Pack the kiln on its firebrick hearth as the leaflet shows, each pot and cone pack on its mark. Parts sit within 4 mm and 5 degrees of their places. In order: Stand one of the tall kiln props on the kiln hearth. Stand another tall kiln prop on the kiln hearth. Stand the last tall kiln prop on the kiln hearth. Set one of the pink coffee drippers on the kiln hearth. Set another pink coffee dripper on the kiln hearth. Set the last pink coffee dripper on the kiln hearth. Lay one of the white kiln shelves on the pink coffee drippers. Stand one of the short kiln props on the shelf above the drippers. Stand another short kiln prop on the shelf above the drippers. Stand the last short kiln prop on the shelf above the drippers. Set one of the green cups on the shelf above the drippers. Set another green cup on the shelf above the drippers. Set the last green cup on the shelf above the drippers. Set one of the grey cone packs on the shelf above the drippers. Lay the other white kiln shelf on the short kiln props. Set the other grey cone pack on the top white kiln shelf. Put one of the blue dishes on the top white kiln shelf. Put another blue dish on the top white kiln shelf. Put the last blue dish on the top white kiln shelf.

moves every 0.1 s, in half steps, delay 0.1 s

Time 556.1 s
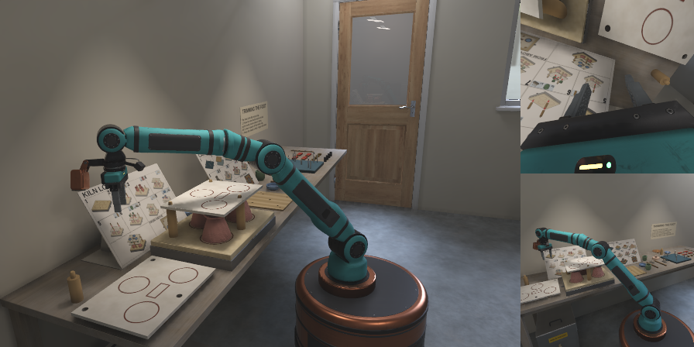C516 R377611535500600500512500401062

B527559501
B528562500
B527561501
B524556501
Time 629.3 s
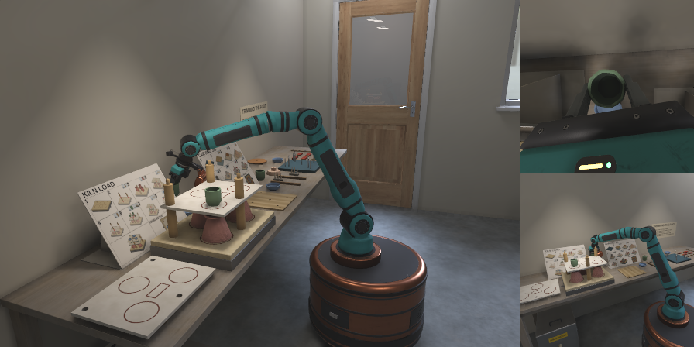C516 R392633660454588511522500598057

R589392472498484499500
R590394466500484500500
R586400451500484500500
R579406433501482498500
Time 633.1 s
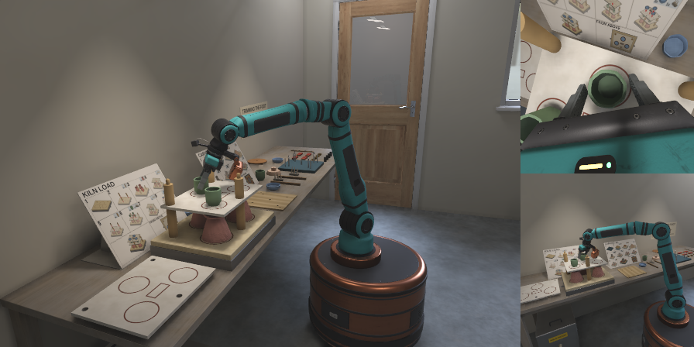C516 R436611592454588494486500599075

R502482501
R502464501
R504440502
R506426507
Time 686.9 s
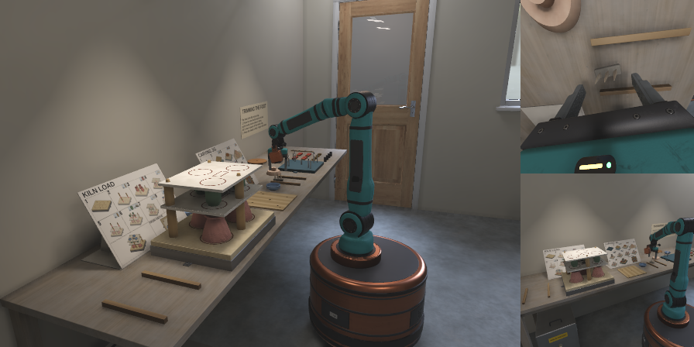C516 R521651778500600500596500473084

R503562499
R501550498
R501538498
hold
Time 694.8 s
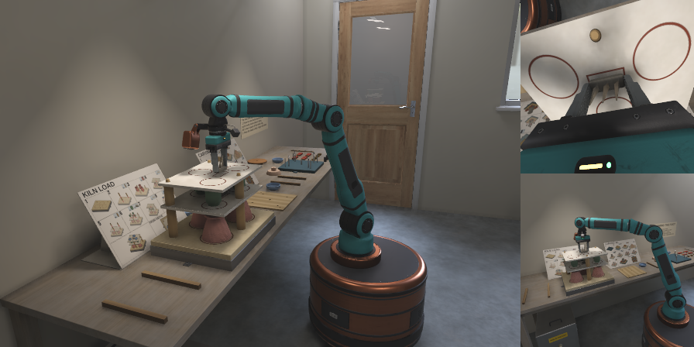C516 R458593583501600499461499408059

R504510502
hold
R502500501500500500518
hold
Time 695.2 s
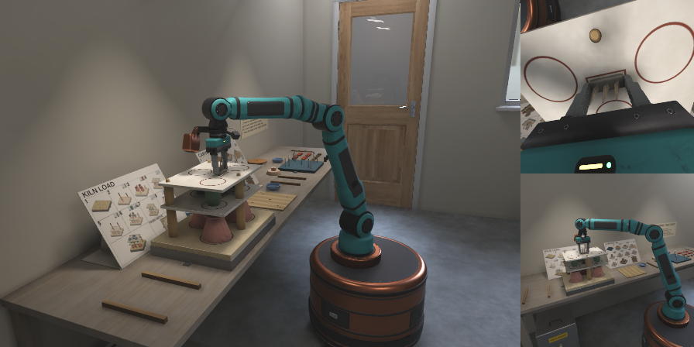C516 R458595583501600498461499408059

R501498503
hold
hold
hold
R504482502
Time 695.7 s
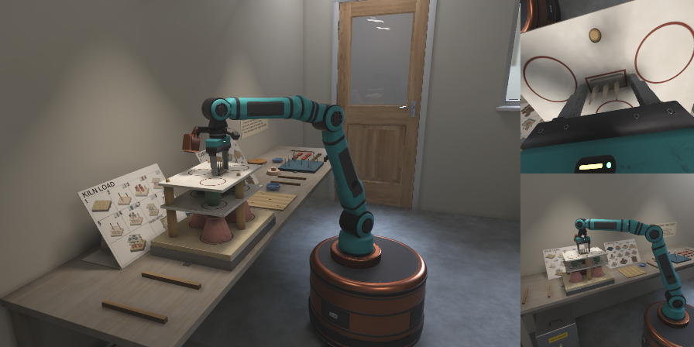C516 R458596583501600498462498408077

R504464502
R502440501
R501424503
R498418505
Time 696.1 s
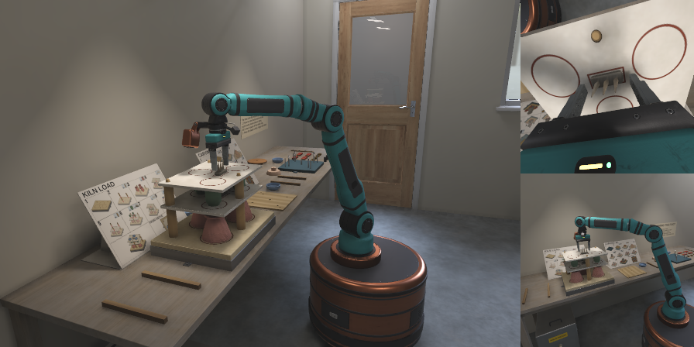C516 R458590583501600498462498408077

R493422515
R480440530500502500500
R462464549500504500500
R442490570500508500500
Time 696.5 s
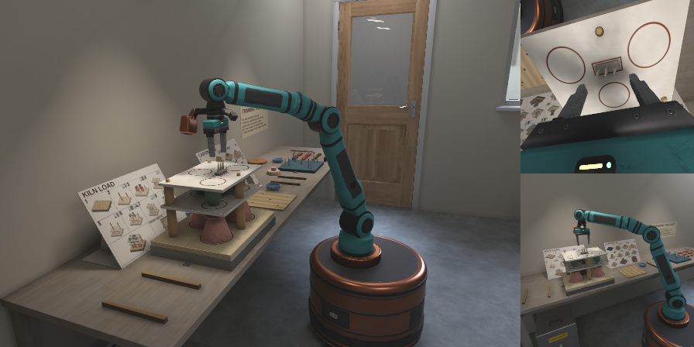C516 R456578586501600498461498408077

R427512588500512500529
R419524602500518500500
R416528607500524500500
R415530609502530501500
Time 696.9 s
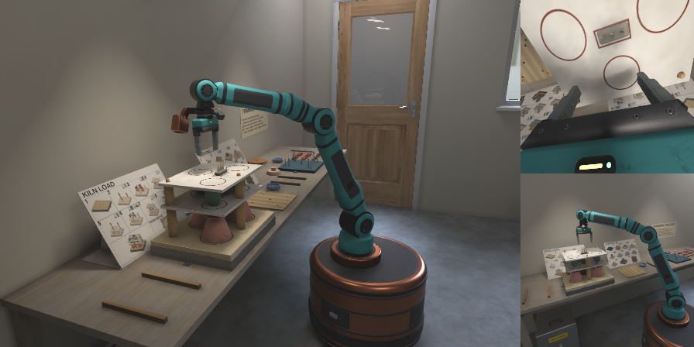C516 R443580600501600498454498411106

R414534608502532501500
R414544608502534501500
R417550605502532501500
R424564604502534501500
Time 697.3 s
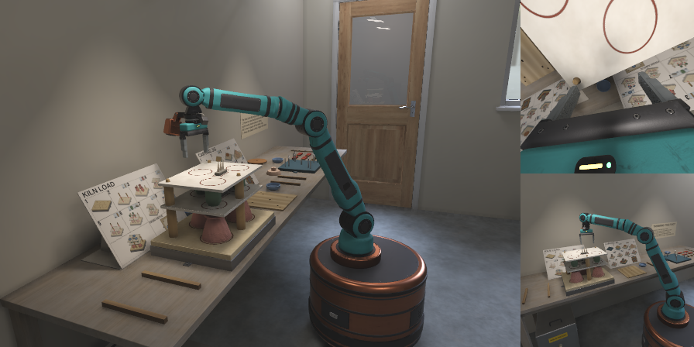C516 R429587618501600498438499421106

R433576599502534501500
R445586598502534501500
R456594597502534501500
R470600596502532501500
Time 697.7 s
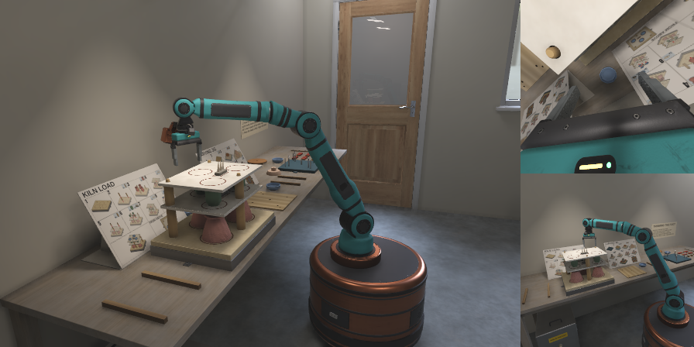C516 R417600634501600498424499435106

R481606595502534501500
R489612587502532501500
R490616575502532501500
R486622551502528501500
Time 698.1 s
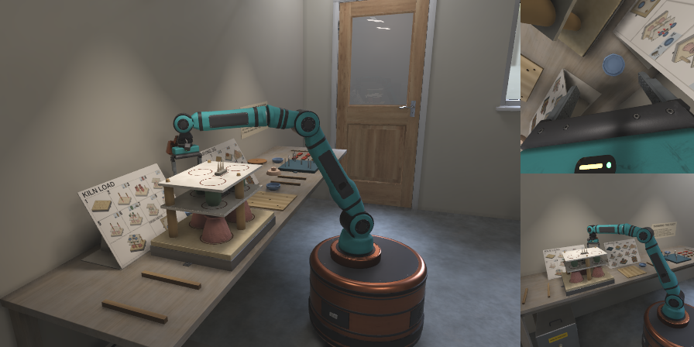C516 R413618650500600499413500451106

R478622525502524501500
R474616499502518501500
R472606485502512501500
R479590479
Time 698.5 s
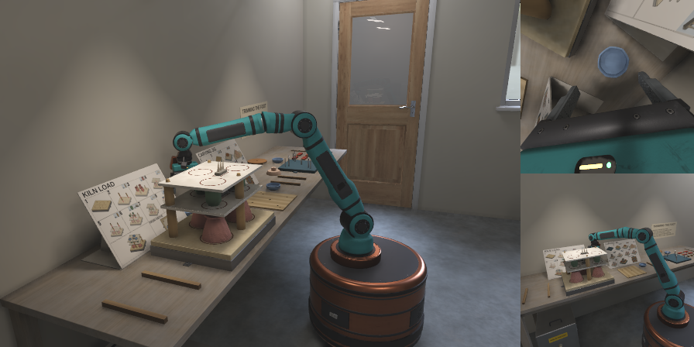C516 R409639654500600500407500463106

R485574484500504500500
R493556490
R497540497
R503520499
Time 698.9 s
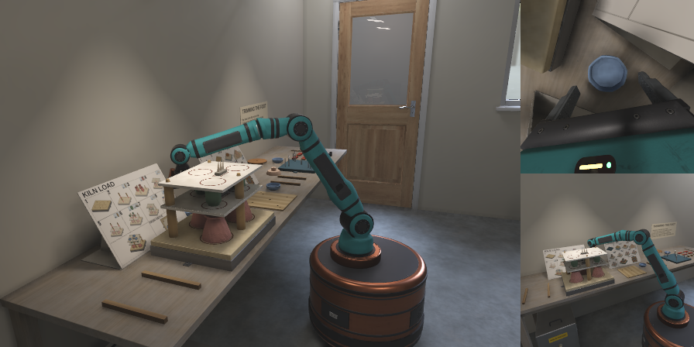C516 R407652651500600500406500466106

R504508502
hold
hold
R500508500
R501520498
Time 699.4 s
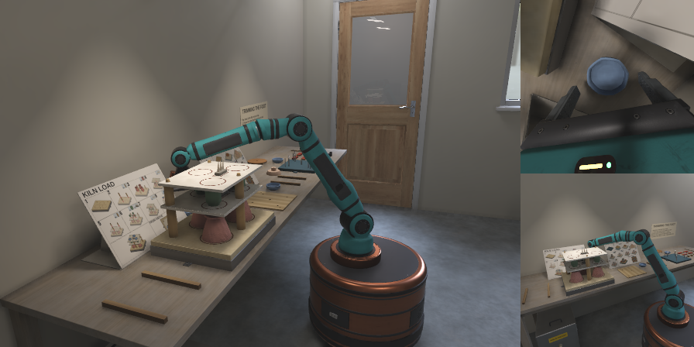C516 R407654651500600500406500466106

R501536498
R500542500
R502540501
R502532501
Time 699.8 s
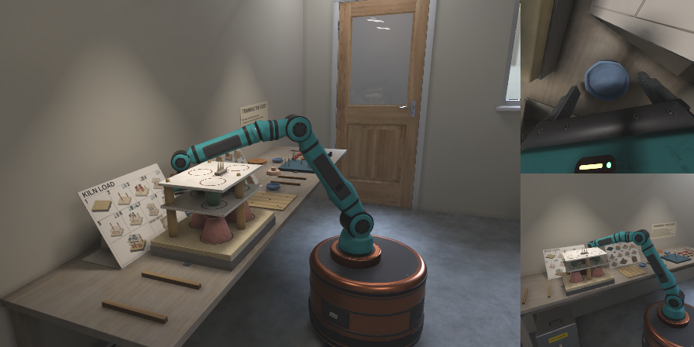C516 R407659651500600500406500466106

hold
R502506501
hold
R501498503499500502460
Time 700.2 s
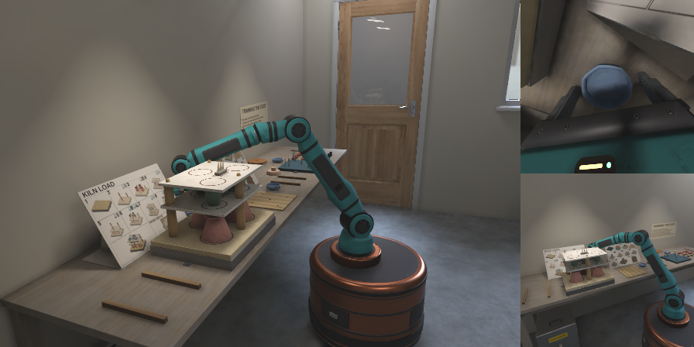C516 R407664651500600500406500466106

R501496503500500500460
R502496501500500500460
R502496501500500500460
R502498501500500500490
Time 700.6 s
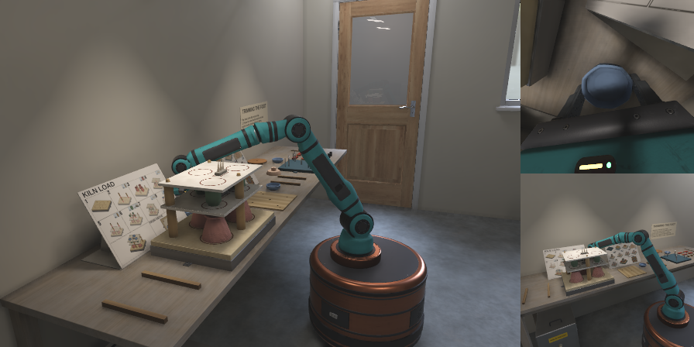C516 R407664651500600500406500466079

R502496501500500500490
R502496501500500500490
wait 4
R502484501
R503468503
R506444505
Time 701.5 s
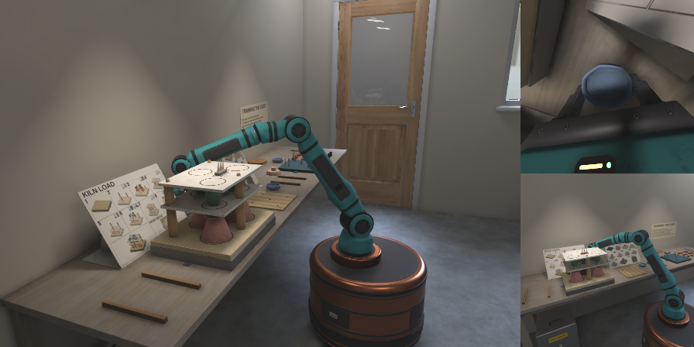C516 R407664651500600500406500466079

R514426508500498500500
R525406513500494500500
R535392514500492500500
R539378507499488502500
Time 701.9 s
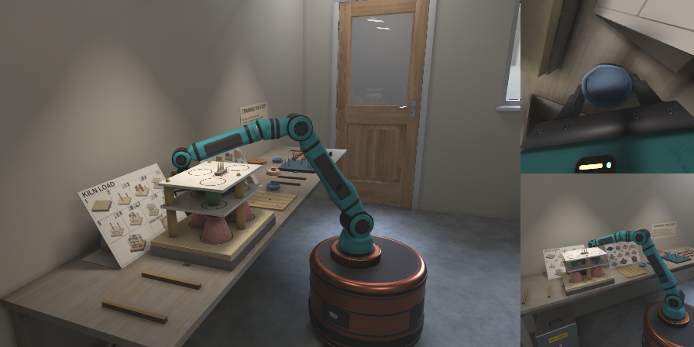C516 R408653651500600500406500465079

R535374490500484500500
R524374467500480500500
R511378446500476500500
R502382433500476500500
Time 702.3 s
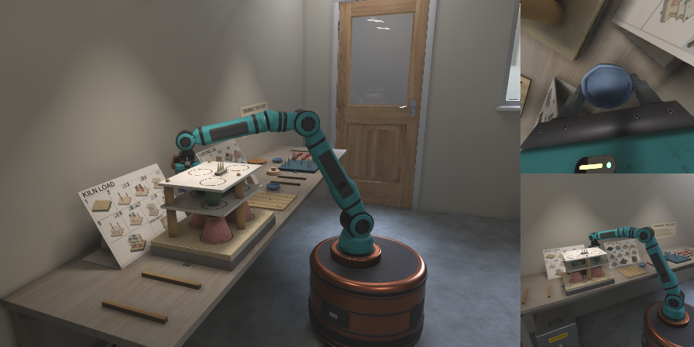C516 R414633651500600500410500457079

R498382427500474500500
R499384425500474500500
R501382426500474500500
R510386425500476500500
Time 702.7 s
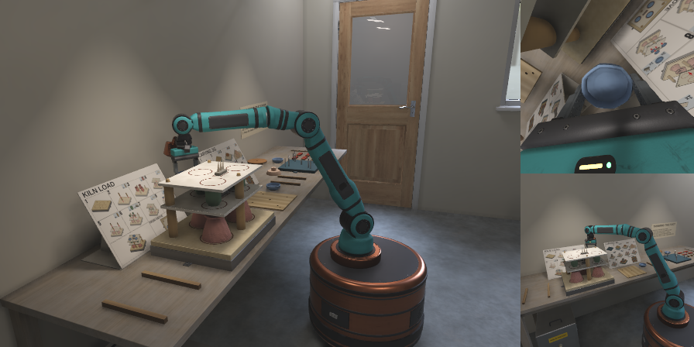C516 R414613639500600500417500444079

R518390422498476499500
R532400416498476499500
R544414408498474499500
R557432398500476500500
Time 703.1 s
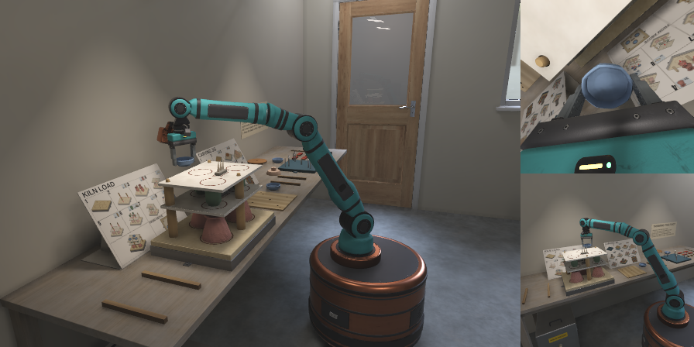C516 R416595625500600500426500433079

R567446396500476500500
R571458396500480500500
R571468402498484499500
R565482415498490499500
